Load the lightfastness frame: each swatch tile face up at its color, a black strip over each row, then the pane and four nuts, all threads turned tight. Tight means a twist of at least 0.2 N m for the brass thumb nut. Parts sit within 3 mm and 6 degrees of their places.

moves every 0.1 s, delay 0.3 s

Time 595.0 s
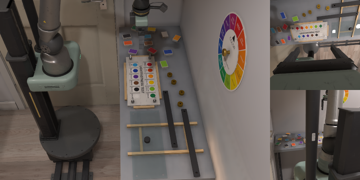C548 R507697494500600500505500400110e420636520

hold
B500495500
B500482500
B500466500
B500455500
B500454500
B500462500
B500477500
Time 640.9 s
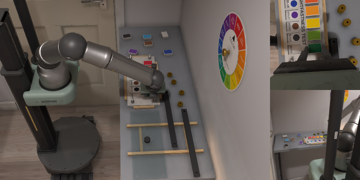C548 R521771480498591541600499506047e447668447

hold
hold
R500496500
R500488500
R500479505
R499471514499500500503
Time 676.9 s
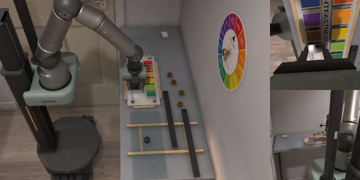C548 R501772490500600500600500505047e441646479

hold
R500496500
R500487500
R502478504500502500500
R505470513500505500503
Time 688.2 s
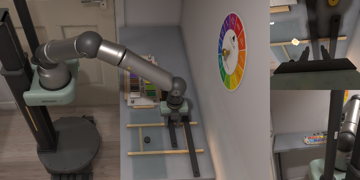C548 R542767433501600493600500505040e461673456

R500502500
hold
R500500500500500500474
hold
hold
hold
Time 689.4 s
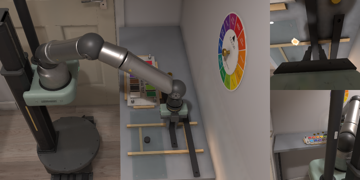C548 R542771433500600492600500506024e462674455

R484466521501500500500
R474482534502500501500
R467492544502500501500
R463497550502500500500
R461500552502500500500e472473521
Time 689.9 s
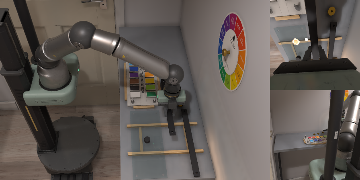C548 R537754439501600493600500506024e455665459

R460500552503500501500
R461500551503500501500
R461500551
R463500549502500501500
R466501545503501501500
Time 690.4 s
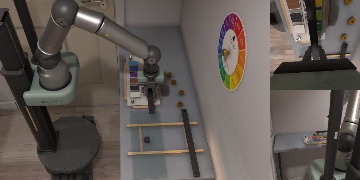C548 R518753464501600496600500506024e440648472

R475509534
R484517522
R493519511
R498515503
R500508500
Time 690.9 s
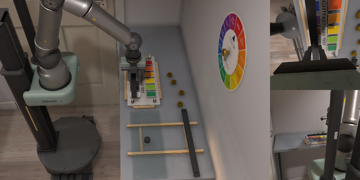C548 R498756490500600499600500505024e428640485

hold
hold
hold
hold
R501503499
R501506499
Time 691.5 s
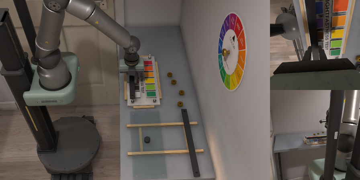C548 R497761492500600500600500505024e431641484

R500508500
R500510500
R500512500
R500513500
R500510500
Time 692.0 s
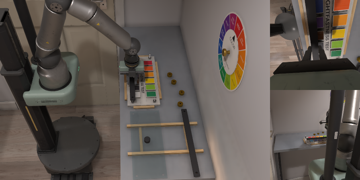C548 R497764491500600500600500505024e433642483

R500507500
hold
hold
hold
R500500500500499500512
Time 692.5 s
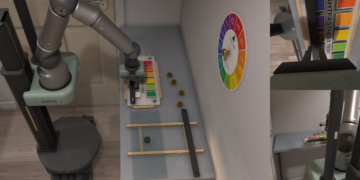C548 R497769491500600500600500505024e437644481

hold
hold
hold
R500495500
R500487500500501500500
R504479496500507500504
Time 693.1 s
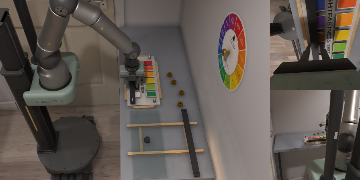C548 R497769491500600500600500506036e437644481

R512476489500517500500
R522481479500530500500
R530491471500542500500
R535499466500550500500
R537500465500553499500
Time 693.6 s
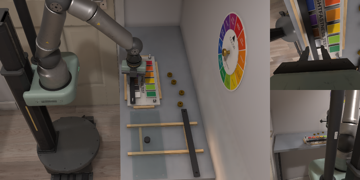C548 R500761489500600500600500493040e433642483

R537500464500553499500
R537500464500553500500
R537501464500554500500e528520491
R537501464499554500500
R537500463499554500500
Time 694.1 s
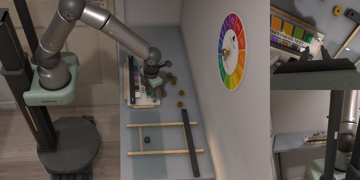C548 R521759469500600500545500411040e445648479

R538500465500554499500
R537500464500553499500
R536500464499553499500
R535501467499550500500
R531500470500545499500
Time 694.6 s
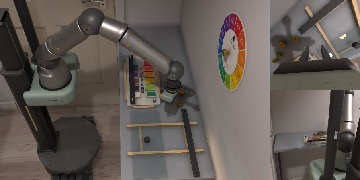C548 R540759451500600500454500411040e462662476

R525504475500536499500
R518510482499526499500
R512516489499516500500
R505516496
R501511499500501499500
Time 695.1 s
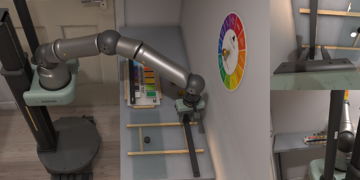C548 R558760432500600500401500484040e477683472

R500505500
hold
hold
hold
hold
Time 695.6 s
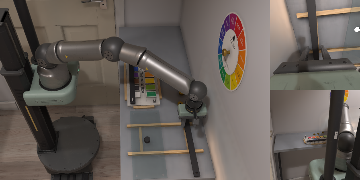C548 R560766431500600500400500494040e481690470

R500507500
R500513499
R500513499
R499509500
hold
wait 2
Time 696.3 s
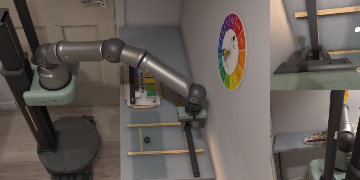C548 R560770430500600500400500494040e481692470

R501500500500500500474
hold
hold
hold
hold
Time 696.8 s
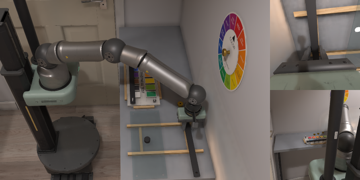C548 R560771431500600500400500494024e481692470

hold
R500492500
R499482500
R498468503
R496460508
R491468523
R485482538
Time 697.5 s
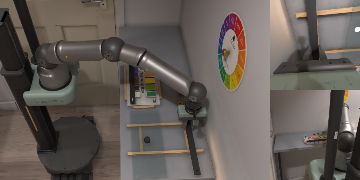C548 R560766431500600500400500494024e481691470

R480492550
R476497555
R476500558e477465528
R476500558
R476500557
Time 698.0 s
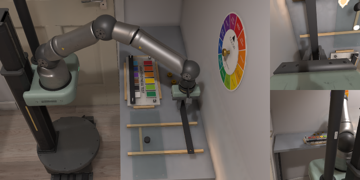C548 R552754449500600500400500494024e473672481

R476499558
R476500558
R476500558
R476500558
R476499557
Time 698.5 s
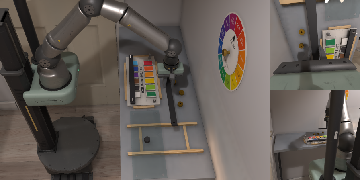C548 R539754482500600500400500494024e461656496

R478499554
R480501548
R485508536
R490514523
R496516511
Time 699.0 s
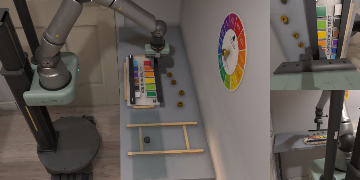C548 R526754513500600500400500494024e450648509

R499513503
R500507500
R500502500
hold
hold
